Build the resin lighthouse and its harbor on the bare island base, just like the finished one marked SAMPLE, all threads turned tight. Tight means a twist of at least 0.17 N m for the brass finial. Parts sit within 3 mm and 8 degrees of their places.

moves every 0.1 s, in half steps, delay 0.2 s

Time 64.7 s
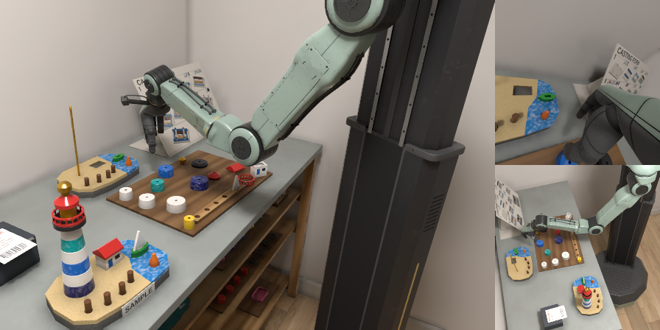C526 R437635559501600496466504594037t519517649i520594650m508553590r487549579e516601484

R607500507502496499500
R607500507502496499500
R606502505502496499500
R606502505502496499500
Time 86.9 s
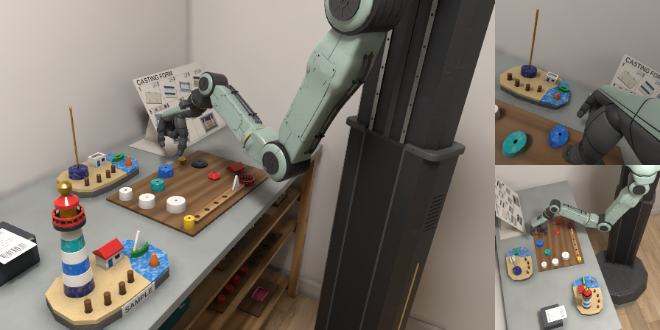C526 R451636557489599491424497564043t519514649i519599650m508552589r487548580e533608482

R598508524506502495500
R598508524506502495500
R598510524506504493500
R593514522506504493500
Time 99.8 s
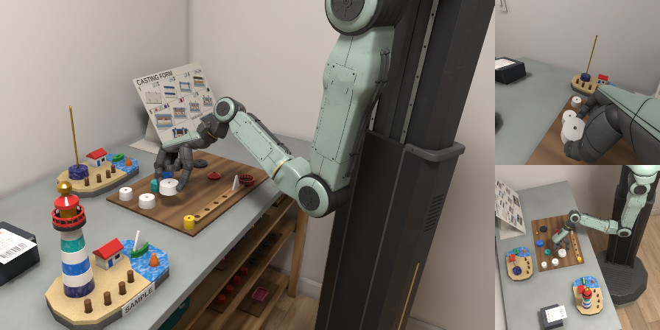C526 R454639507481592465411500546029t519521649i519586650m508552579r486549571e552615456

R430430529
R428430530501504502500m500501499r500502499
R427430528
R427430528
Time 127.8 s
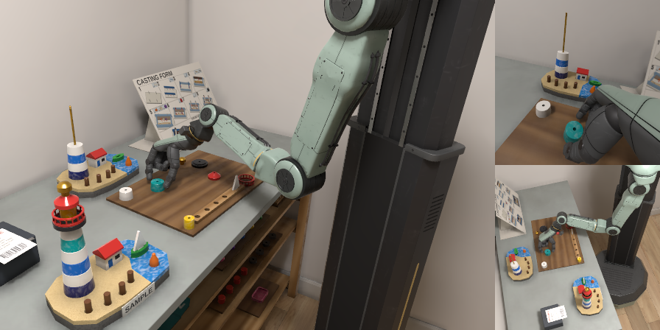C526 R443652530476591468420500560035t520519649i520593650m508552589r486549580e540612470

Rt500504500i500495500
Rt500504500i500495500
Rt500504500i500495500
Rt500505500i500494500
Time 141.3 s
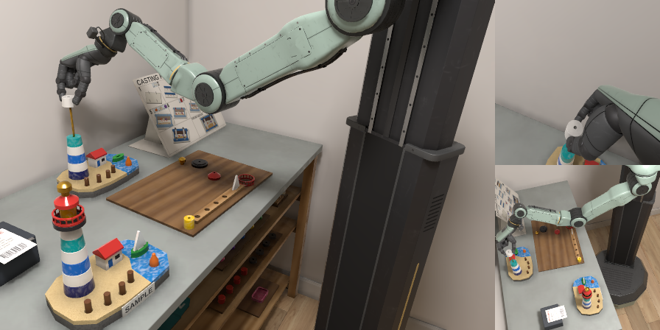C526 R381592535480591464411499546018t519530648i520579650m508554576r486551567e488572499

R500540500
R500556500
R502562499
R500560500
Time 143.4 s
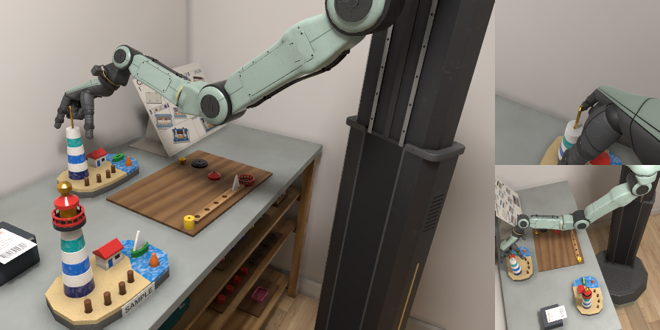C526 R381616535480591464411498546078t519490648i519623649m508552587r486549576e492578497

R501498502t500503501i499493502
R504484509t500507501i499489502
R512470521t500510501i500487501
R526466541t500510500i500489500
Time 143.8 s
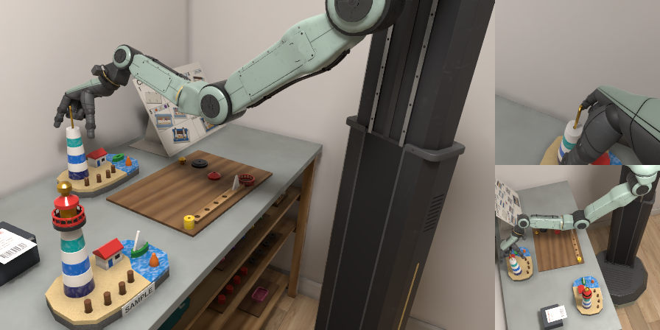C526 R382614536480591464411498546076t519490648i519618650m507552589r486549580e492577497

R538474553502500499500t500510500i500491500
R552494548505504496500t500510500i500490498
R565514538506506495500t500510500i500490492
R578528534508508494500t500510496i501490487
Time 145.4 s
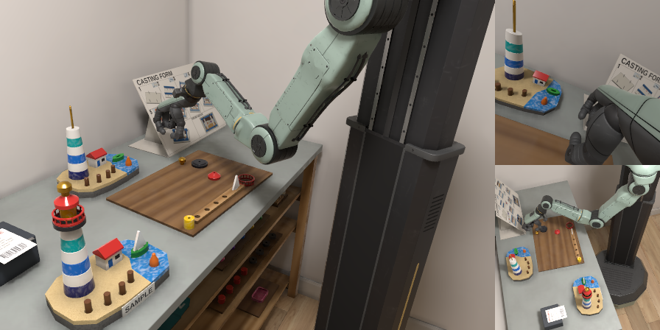C526 R447633568493599490425502566017t522532629i523581629m508553585r487549576e525601493

R578540529508510489500
R564538523506508490500
R546536518506506493500
R527532509
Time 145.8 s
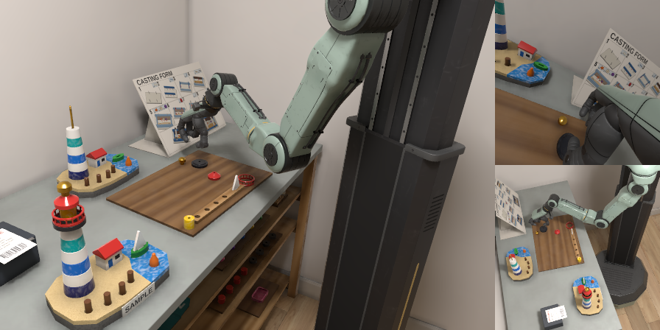C526 R466642575500600496430503572030t522523630i522590631m508553590r487549580e533605489

R511524504
R503512501
hold
hold
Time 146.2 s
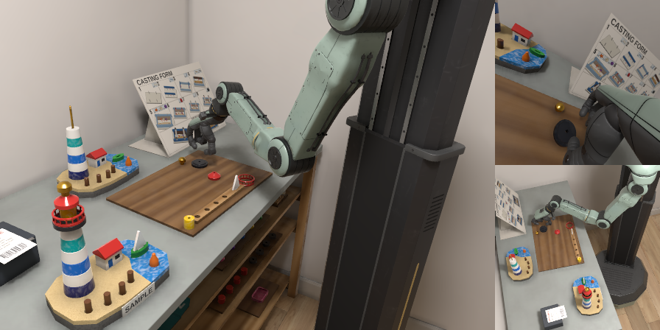C526 R471648578502600498432503573030t522523630i522590631m508553590r487549580e536606487

hold
R496514497
R493530494
R494534496
R496532497
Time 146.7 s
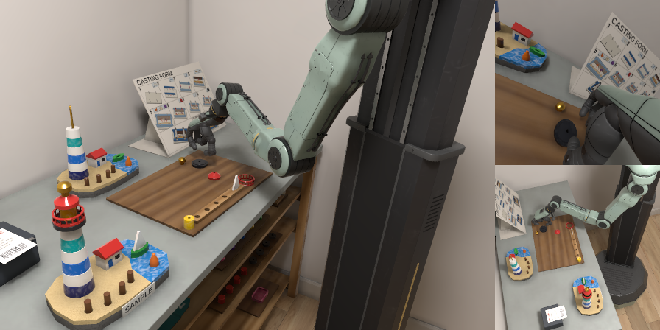C526 R470651577502600498432503573030t522523630i522590631m508553590r487549580e536607486

R497526499500500500500
R500518500
R500512500
R500514500
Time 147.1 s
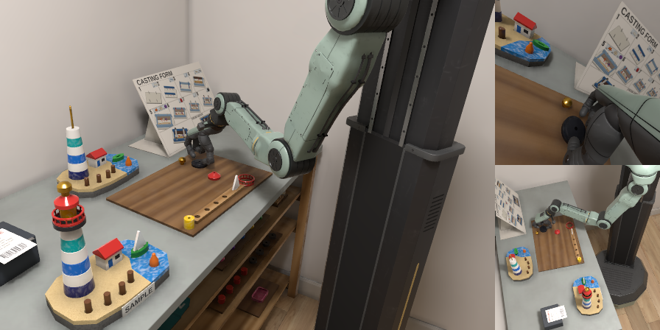C526 R469657577503600497432504573030t522523630i522590631m508553590r487549580e536607486

R500508500
hold
Rt500499501
hold
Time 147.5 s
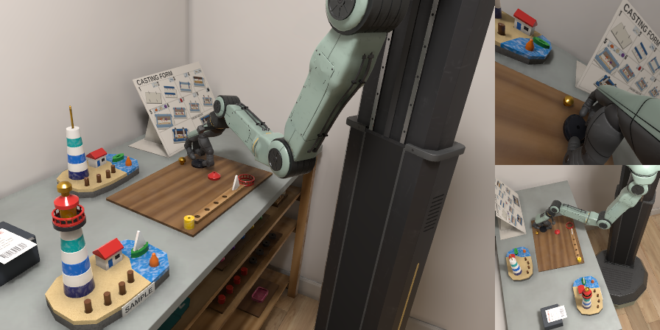C526 R470659577503600497432504573030t522523629i522590631m508553590r487549580e536607486

Rt500501500i500498499
Rt501504500i501495500
Rt501504500
Rt501505500i500500499
Rt500501500i500498499
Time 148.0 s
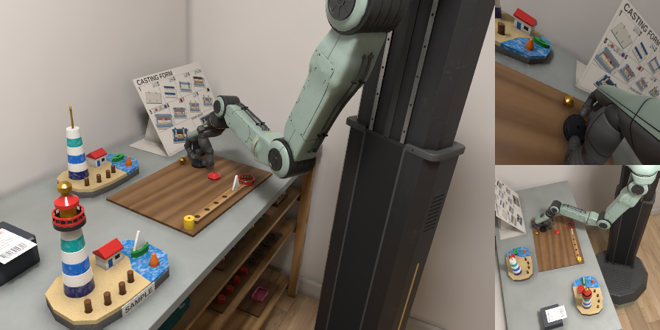C526 R470659577503600497432504573028t522524628i522589631m508553590r487549580e536607486

Rt500503499i500496498m500500497r500500498
Rt500505499i501492498m500499496r500500496
hold
Rm500500496r500500497
R499502498m500500496r500500497
R499500498m500500496r500500497
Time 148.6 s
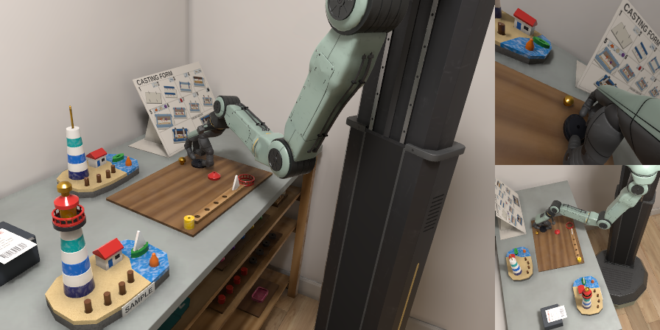C526 R470659577503600498432504573027t522525628i522589630m508552586r487549576e536607486

R500492500m500500496r500500497
R500484500m500500496r500501497
R500480500
R500482500m500501497r500501497
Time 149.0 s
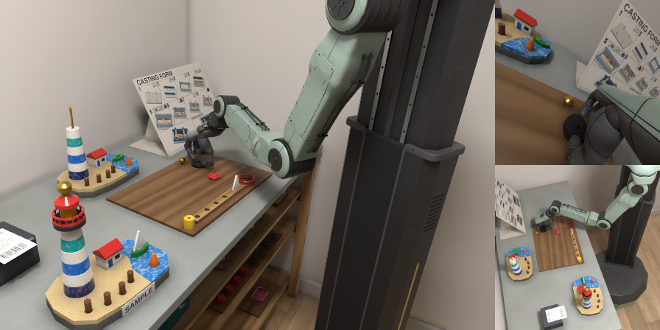C526 R470658577503600497432504573027t522525629i522589630m508552580r487549572e536607486

hold
R500496500
Rm500501499r499501498
hold
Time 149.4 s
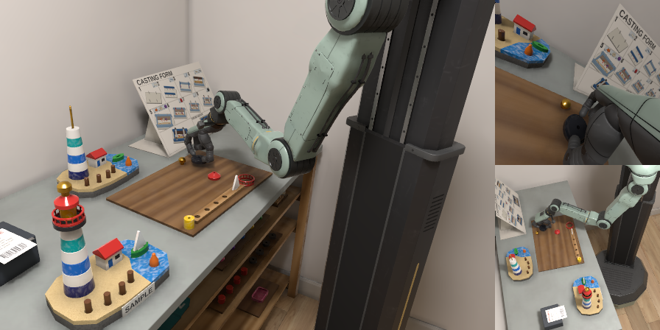C526 R469655577502600498432503573027t522525629i522589630m508553577r487550569e536607486

R500498500
R500480500
R497460499
R488448493
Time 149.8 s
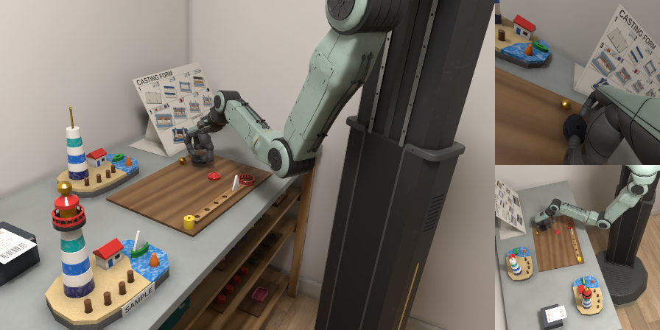C526 R469655577502600497432504573028t522525629i522589630m508554576r486551567e536607486

R475444485500498500500
R454442478500496500500
R435442471499494498500
R426442465499492498500
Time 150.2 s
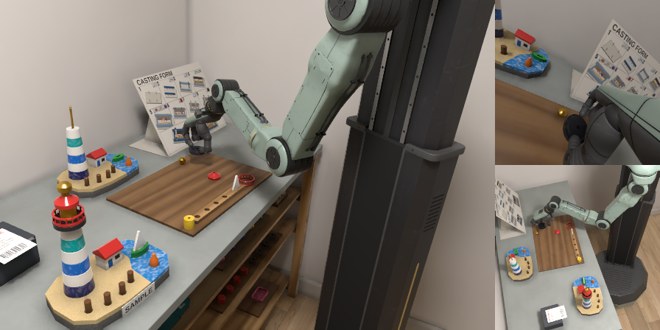C526 R467644575502600498431503573028t522525629i522589630m508554576r486551567e534606487

R422442462498492501500
R422442462498494501500
R419442461500494500500
R419446461500492500500
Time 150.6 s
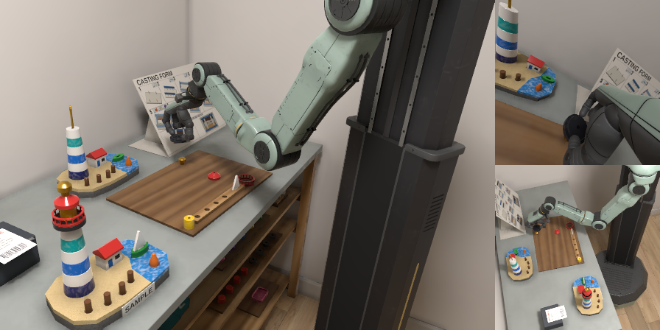C526 R451631568503600498428504569028t522525629i522589630m508554576r486551567e526603489

R419446461498492501500
R419446459498492501500
R418446462501492502500
R419446461501494502500
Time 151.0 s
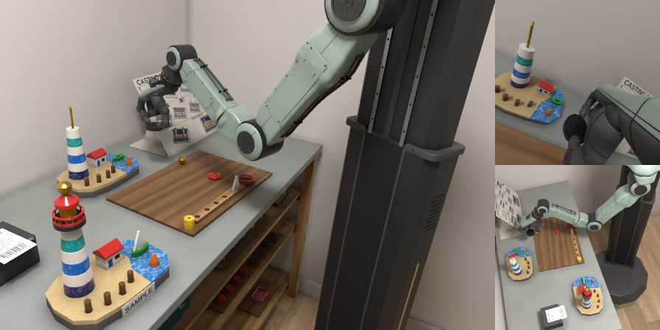C526 R433619559503600498424504565028t522525629i522589630m508554576r486551567e514597491

R419446459500494500500
R417446460500492500500
R417448460500492500500
R417450460499492503500
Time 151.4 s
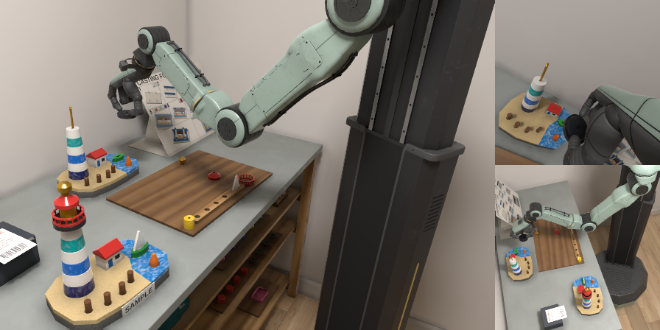C526 R412605549503600498420504560028t522525629i522589630m508554576r486551567e497586492

R419454459499494503500
R424460461501494502500
R430470465501494502500
R445484473501496502500
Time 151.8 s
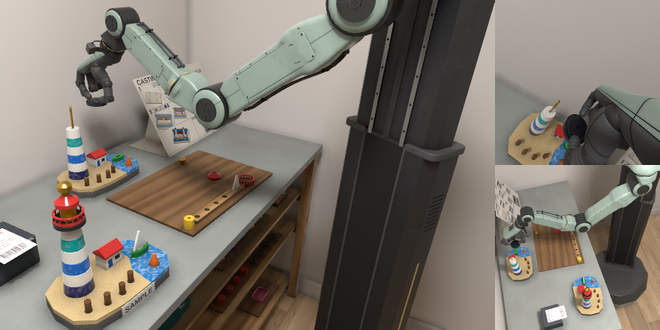C526 R395596541503600498418504556028t522525629i522589630m508554576r486551567e487577491

R460496481500496500500
R477510489
R491518495
R499516498
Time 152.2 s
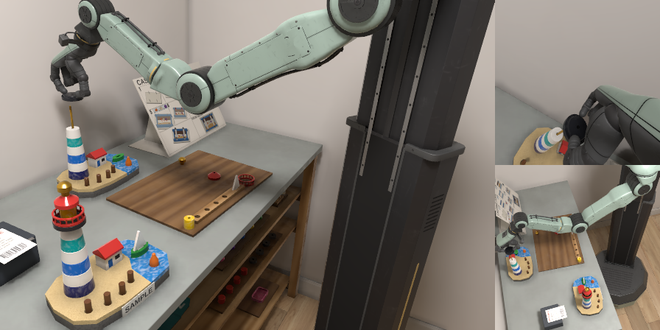C526 R382592535504600498415504553028t522525629i522589630m508554576r486551567e479568489

R500504500501500502500
hold
hold
R503506501
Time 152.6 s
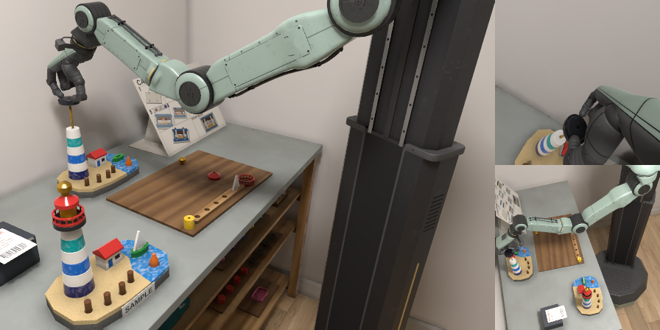C526 R381595534503600498415504553028t522525629i522589630m508554576r486551567e479568489

R503514501501500497500
R502516499
R499514498
R500518500
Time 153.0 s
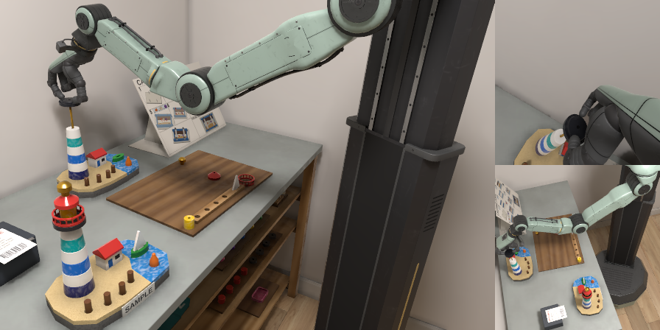C526 R381597534504600499415504553028t522525629i522589630m508554576r486551567e480569488

R500526500
R500542500
R500554500
R502550499
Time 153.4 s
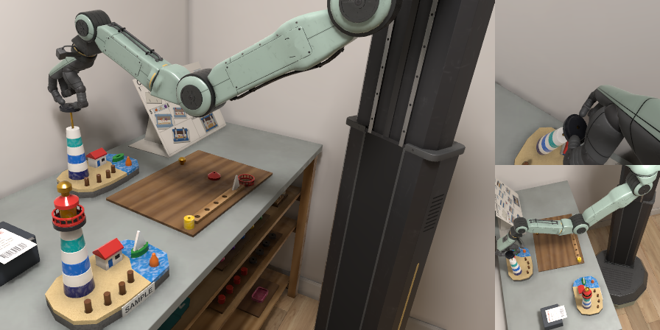C526 R381601534504600499415504553028t522525629i522589630m508554576r486551567e480570488

R502538499
R500526500
R500516500
R502508499
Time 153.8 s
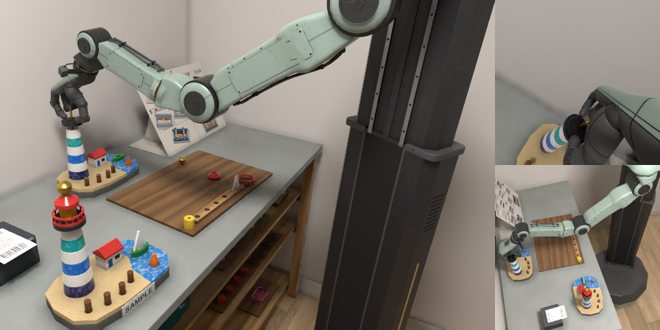C526 R381611534504600499415505553028t522525629i522589630m508554576r486551567e482574487

hold
hold
Rt500504499i501495499
Rt500501500i500498500
Rt500499500i500501500
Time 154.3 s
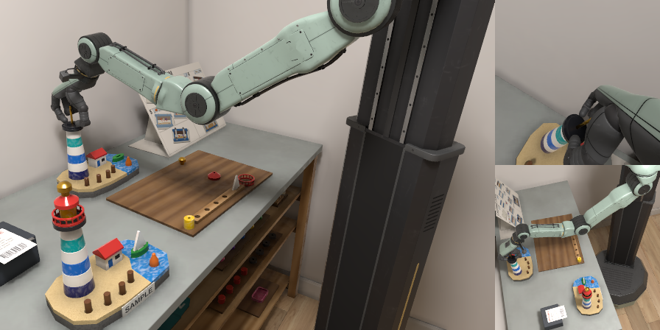C526 R381613534504600499415504553027t522525628i522588630m508554576r486551567e483574487

hold
Rt500498500i500501500
Rt500498500i500501501
R501496502t500498501m500499504r500499504
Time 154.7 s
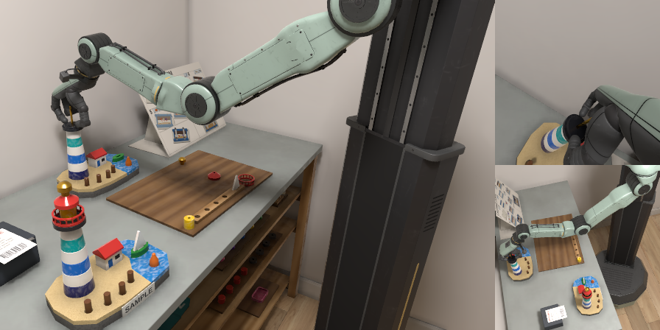C526 R382614534504600499415505553028t522525628i522589631m508554576r486551567e483574487

R504484509m500500507r500499506
R510470517t500499501m500500507r500500508
R517470527m500500507r501499507
R523476534m500499506r501499506
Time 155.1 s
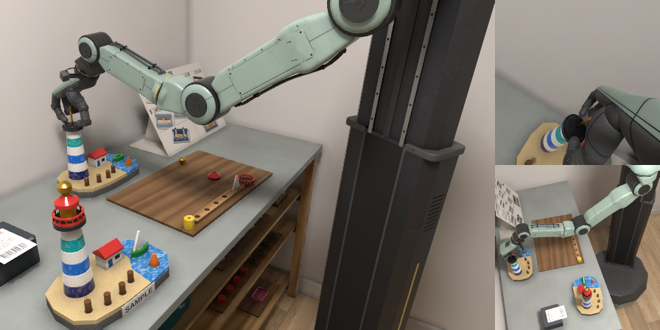C526 R382611535504600499415504553031t522523629i522590632m508553581r486550572e483574488

R519482531m500499505r500498504
R512488521r500499502
R506494508
hold
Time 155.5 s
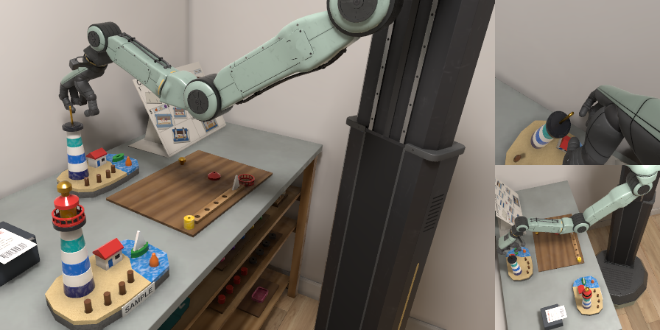C526 R386607542504600499415504553031t522522629i522590632m508552588r487549579e484573491

hold
R520500495500498500500t500501499i500499498
R543500488498494501500t500502500i500498500
R567502477498490501500t500501499i500499499
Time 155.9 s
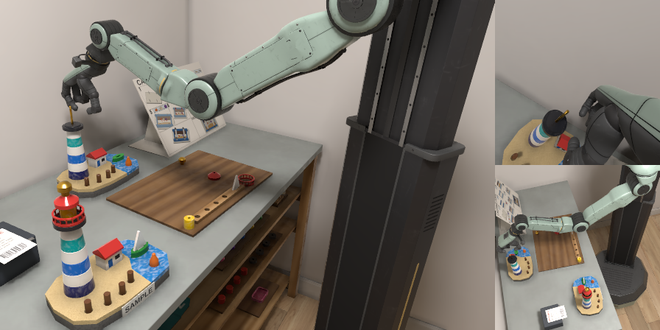C526 R387606543504600499415504553031t522522629i522590632m508552589r487548579e484573492

R582504468496486502500
R589516458496484502500
R588524452496484502500
R583532447496484500500
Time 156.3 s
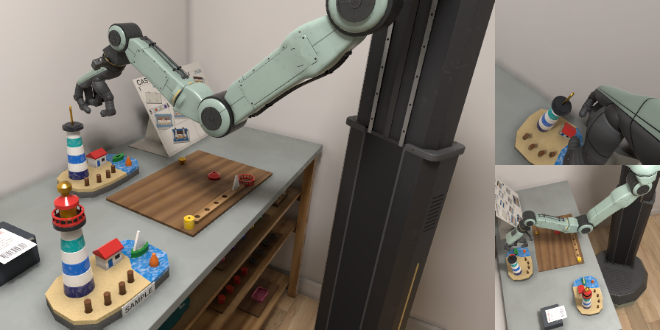C526 R403607537502600498411503545028t522523628i522589630m508552589r487548579e498589487

R580536444495484498500
R579538443495484498500
R577538443495484498500
R576540442495482498500
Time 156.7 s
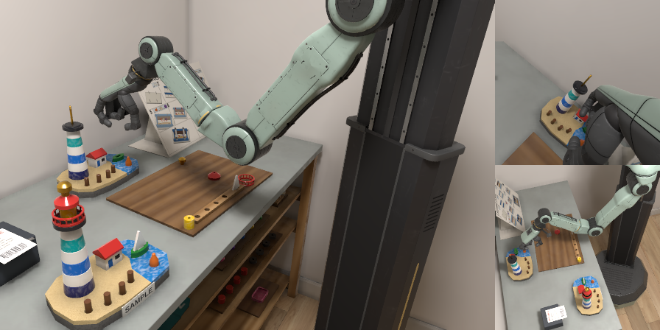C526 R419613526502600496407503535029t522523628i522589630m508552589r487548579e510599482

R574542441496482500500
R574542441496484500500
R575542440495484498500
R574544441495484498500
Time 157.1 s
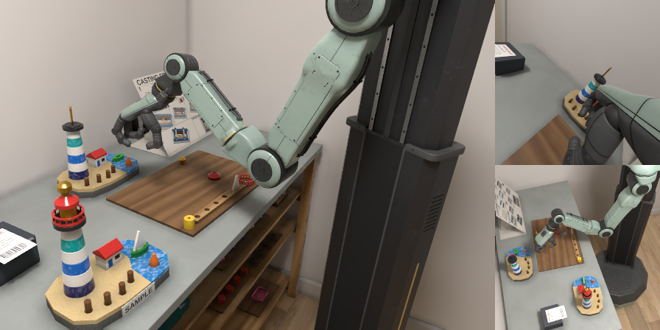C526 R438623512502600494402503522029t522523628i522589630m508552589r487548579e530610470

R573546443495484498500
R572546441495484498500
R572546441495484498500
R569544445496484500500
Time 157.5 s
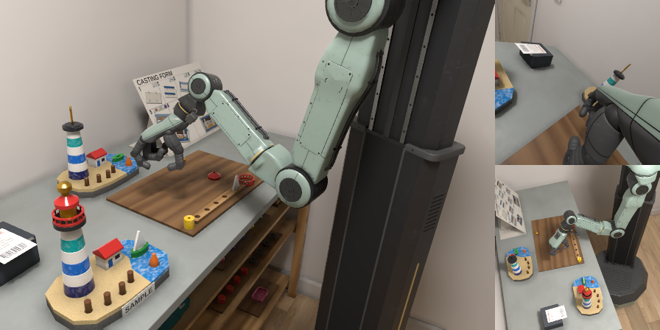C526 R452631500503600492401504511029t522523628i522589630m508552589r487548579e542613462

R563544450497486499500
R550542461496488497500
R537536471497490499500
R521530483
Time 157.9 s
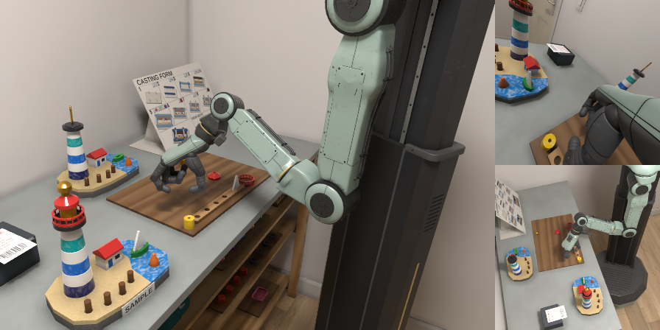C526 R469642487504599489400504498029t522523628i522589630m508552589r487548579e561615448

R507524492
R501514497
hold
hold
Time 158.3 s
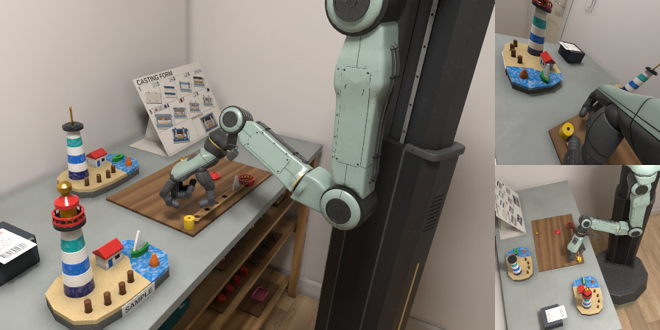C526 R473648483505599489400504495029t522523628i522589630m508552589r487548579e565614445

hold
R502514495t500502500i500497500
R501528488t501504500i501495500
R501534488t501505500
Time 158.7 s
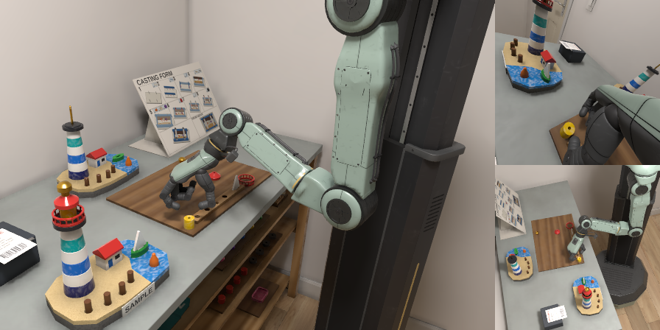C526 R473649483505599489400504495028t522523628i522589630m508552589r487548579e565614445

R501534493500500500500t500504500i500495500
R500530496t500503500i500495500
R499522498t500502500
Rt500502500i501495500
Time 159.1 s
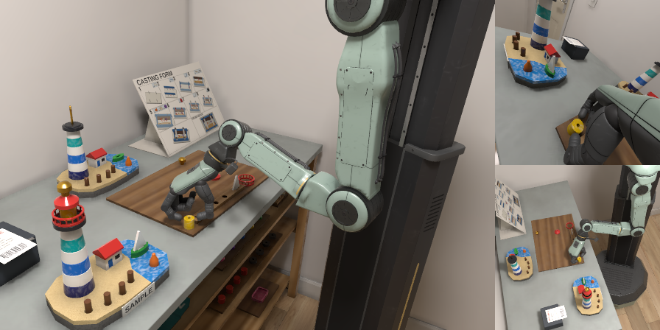C526 R473656481505599488400505495020t522529628i523583630m508552589r487548579e567614443

R500502500t500503500i501495500
Rt500503500i501495500
Rt500504500i500495500
Rt500499500i500499500
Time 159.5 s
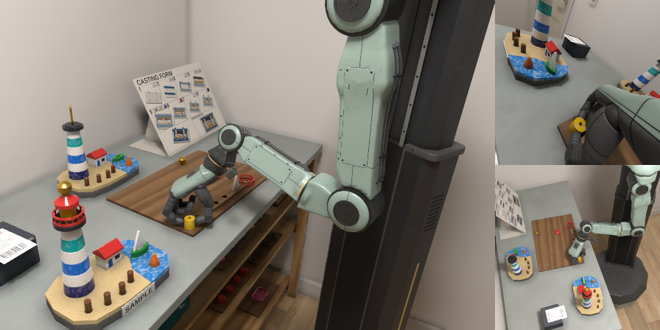C526 R473658481505599489400504495014t522532628i524577630m508552589r487548579e568614443

Rt500502499i500498499m500500498r500500498
Rt500504498i501496497m500500496r500500496
hold
R500498500t500505499i501494498m500500496r500500496
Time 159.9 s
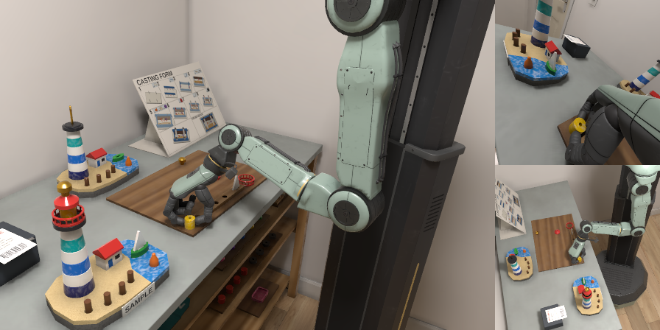C526 R473658481505599489400504495013t522533628i524575630m508552588r487548578e568614443

R500492500i501493498m500500496r500500497
R500474500m500500496r500500497
R500456500t500504498m500500496r500501497
R495442503
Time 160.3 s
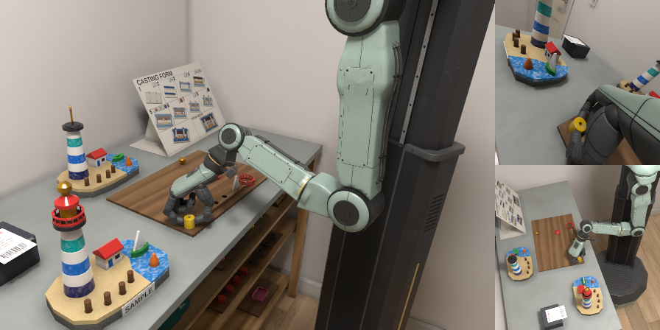C526 R473657481505599488400504495011t523534629i524576631m508552583r487548573e568614443

R486432509499502498500m500500496r500501497
R467436518499504498500
R448446529498506501500m500501497r500501498
R433448536498506501500
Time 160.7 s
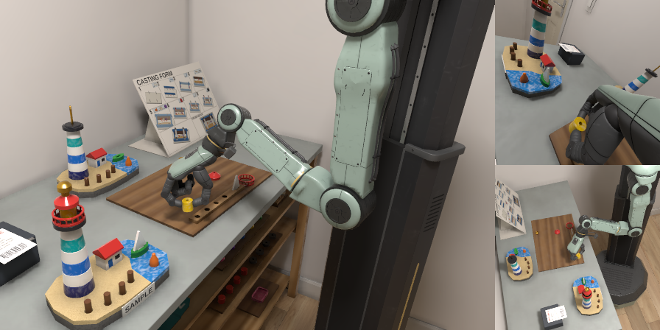C526 R471643483505599489400505496010t523535628i523576631m508553578r487549570e564615446

R426444540499508498500m500501499r500502498
R423444543500508500500
R423446543500508500500
R423446543500508500500
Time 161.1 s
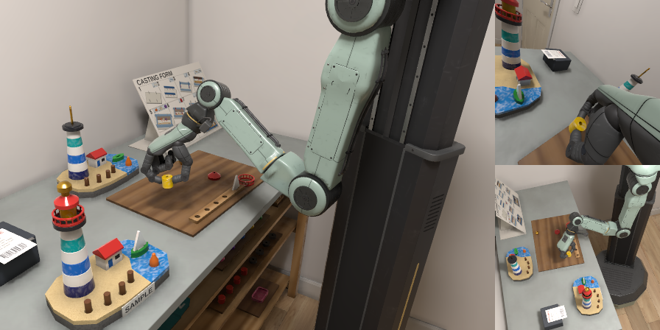C526 R455631491505599488400505502011t523535628i523576631m508554576r487551568e548614457

R421446544501510502500
R420448542501510502500
R420448542501508502500
R421448544501508502500
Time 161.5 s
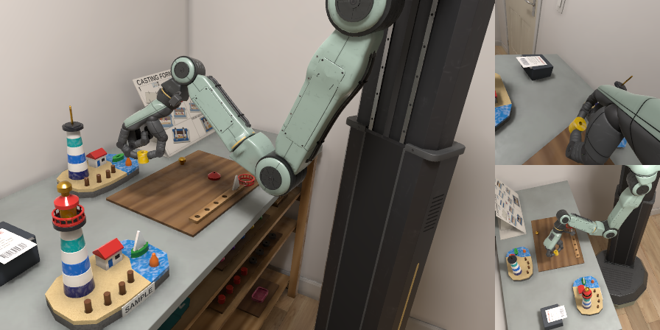C526 R436618502504599487401505509011t523535628i523576631m508554576r487552567e524607472

R421448544501510502500
R421450544501510502500
R421450544501508502500
R419452545503508501500
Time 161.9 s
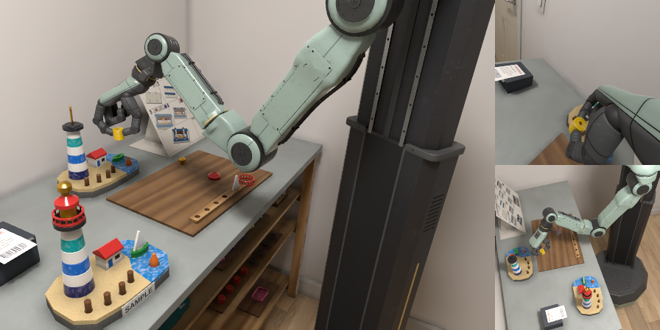C526 R418607512503599487401505516011t523535628i523576631m508554576r487552567e507597482

R419452548503510501500
R419456548501510502500
R421460549502510504500
R426468549502510504500
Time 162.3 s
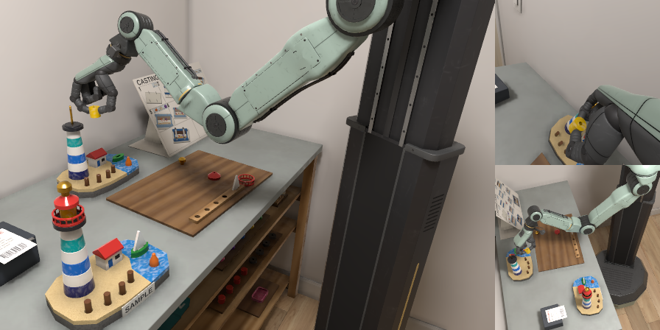C526 R402597521503599487402506521011t523535628i523576631m508554576r487552567e495586488

R433478545501508502500
R446494537503506501500
R460506528504504503500
R478516515
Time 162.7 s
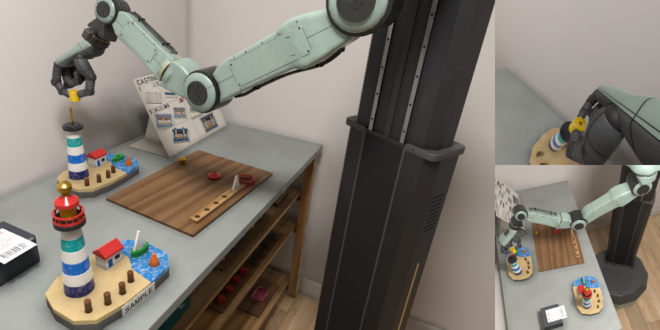C526 R386591531502599486404506527011t523535628i523576631m508554576r487552567e483570495

R492520506502502504500
R498518501t499503499i502492496
R502508499
R502502499
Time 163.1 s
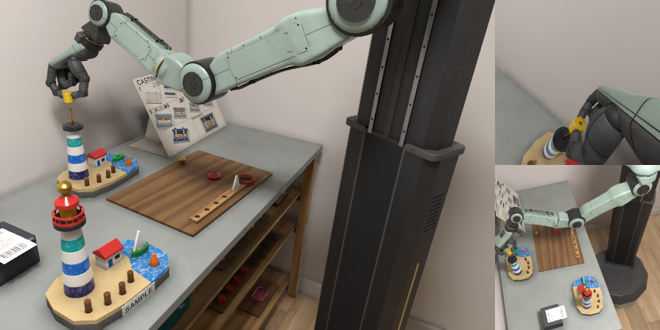C526 R381594534501599487404505529011t523535628i523576631m508554576r487552567e481565496

hold
R500500500
R500506500503500505500
R501512502504500509500
R501514502
